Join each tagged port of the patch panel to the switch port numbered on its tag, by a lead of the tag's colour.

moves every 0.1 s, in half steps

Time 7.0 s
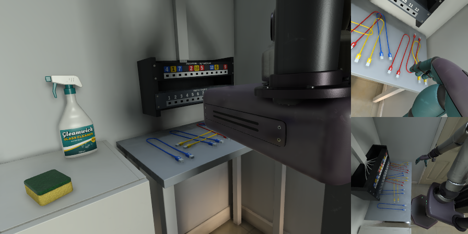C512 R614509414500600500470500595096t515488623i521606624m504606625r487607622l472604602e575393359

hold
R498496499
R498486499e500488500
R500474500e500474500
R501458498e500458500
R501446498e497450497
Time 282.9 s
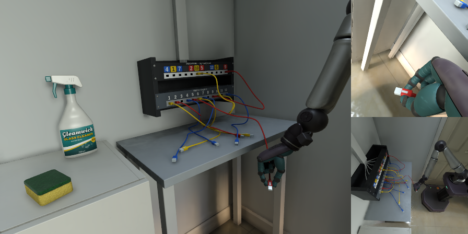C512 R575586391499599489412504547000t516537624i516559625m506545563r490543556l478541551e642457392

R501434498e501436496
R501440498e500442500
R501440498e500442500
R501440498e500442500
R501442498e500444500
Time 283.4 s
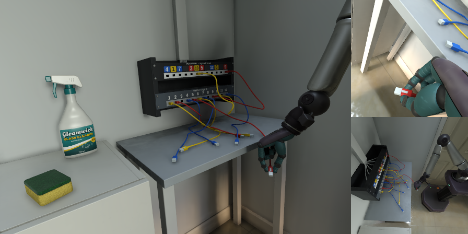C512 R575574391499599489412504547000t516537624i516559625m506545563r490543556l478541551e642445392

R501442498e500444500
R501444498e499446502
R501442498e499444502
R501440498e499442502
R500438500e500440500
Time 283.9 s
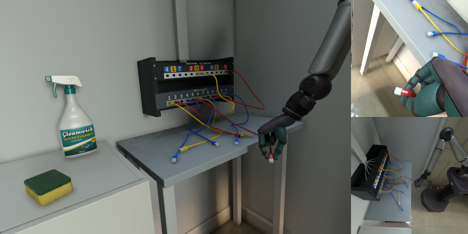C512 R575562391499599489412504547000t516537624i516559625m506545563r490543556l478541551e642433392

R500442500e499442502
R500442500e500444500
R501444498e500446500
R501442498e500444500
R501442498e500444500
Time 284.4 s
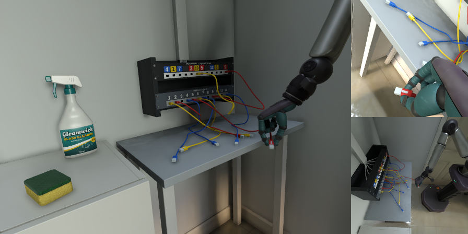C512 R575551391499599489412504547000t516537624i516559625m506545563r490543556l478541551e642422392

R501442498e499444502
R501442498e499444502
R501442498e499442502
R501440498e500442500
R501440498e500442500
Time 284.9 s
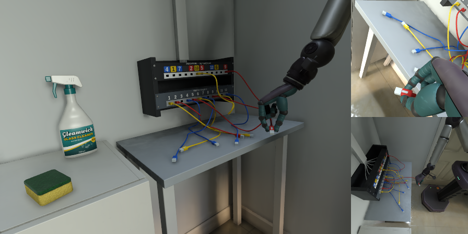C512 R575539391499599489412504547000t516537624i516559625m506545563r490543556l478541551e642410392

R501442498e500442500
R501444498e499446502
R501450498e497450503
R501458498e498458506
R501468498e498470506
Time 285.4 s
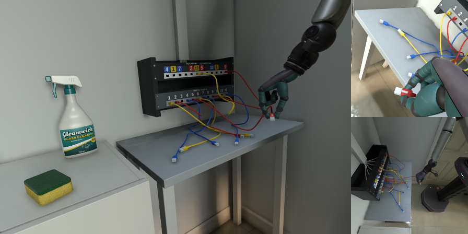C512 R575529391499599488412504547000t516537624i516559625m506545563r490543556l478541551e642399392

R501480498e499480504
Re499490502
hold
hold
hold
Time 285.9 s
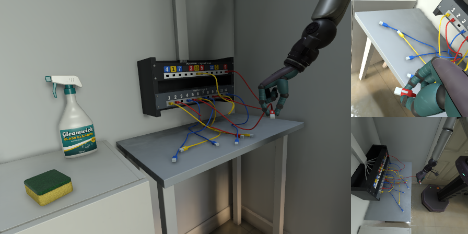C512 R575528391499599488412504547000t516537624i516559625m506545563r490543556l478541551e641397393

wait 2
R499492507493506505500
R497488519486514509500
R494478534480530514500
R490472547477542517500
R487464558477552520500
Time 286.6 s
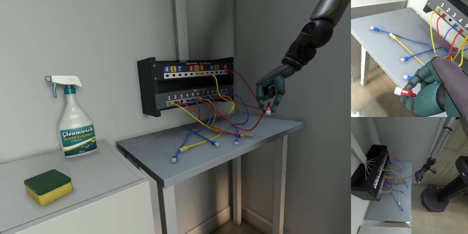C512 R574525395491598480418504558000t516537624i516559625m506545563r490543556l478541551e649399393

R484462563479556521500
R483460565480560523500
R483458565482562524500
R484458566485564526500
R482458566486564528500t506530485i506468483e530516502
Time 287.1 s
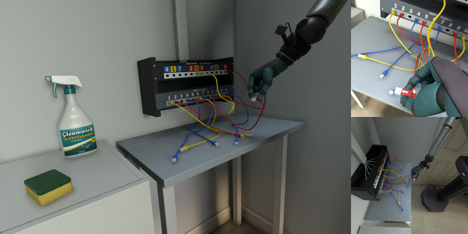C512 R569517408466591475448504585000t516537624i516559625m506545563r490543556l478541551e656400393

R482458566491564529500
R480458568493564529500
R479456567496566529500
R479456567497568527500t501529486
R476454564499568526500
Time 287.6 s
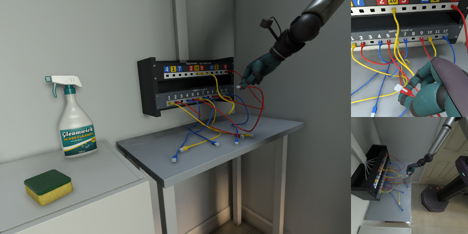C512 R564508423441581492490503599000t521538624i516559625m506545563r490543556l478541551e659403394

R473452564502568525500t498529486
R472452566504568522500e451512513
R469450566507570519500e440514514
R466450569508570515500
R465452567508570512500
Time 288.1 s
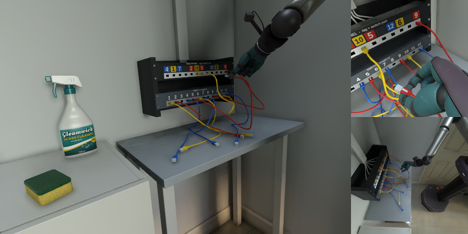C512 R558500436433571521532502595000t520538624i516559625m506545563r490543556l478541551e649405396

R460454566506566508500t498529487
R459456562503564505500
R457460561502560501500
R457464558498556499500
R457472558495550496500
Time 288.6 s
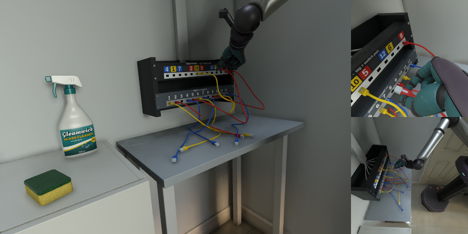C512 R550490452448567553573502568000t517537624i516559625m506545563r490543556l478541551e630409397

R458482557491542492500e413546496
R462492552485532490500
R467504546479522487500
R474512538477512487500
R480516535477506487500
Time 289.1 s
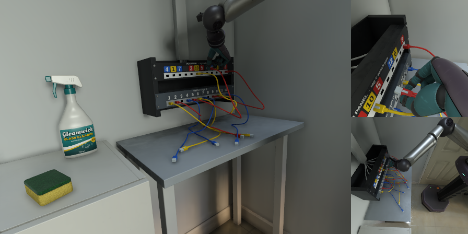C512 R542489463466576555586502551000t516537624i516559625m506545563r490543556l478541551e615417396

R482518529478502489500
R485516526481500488500
R490510518t501530485i507468482
hold
hold
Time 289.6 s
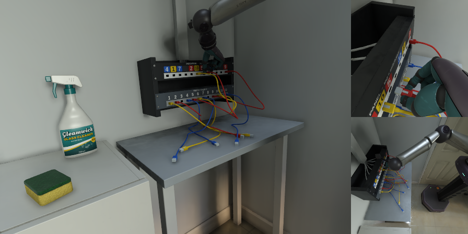C512 R539493468472584546587502550000t515537624i516559625m506545563r490543556l478541551e608424394

hold
hold
hold
R504498498
R507498495 B501500500
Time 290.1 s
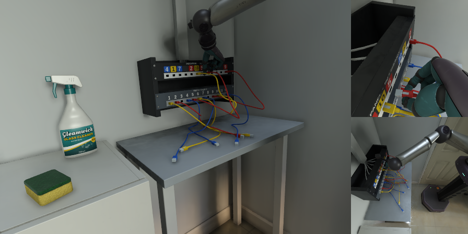C512 R539493468472584546587502550000t512537624i516558625m506545563r490543556l478541551e608424394

R508498494t506531486i506469484 B503500500
R509498492 B505501500
R511500491497500500500t507531485 B506501500
R512498486 B507501500
R515498483 B507501500
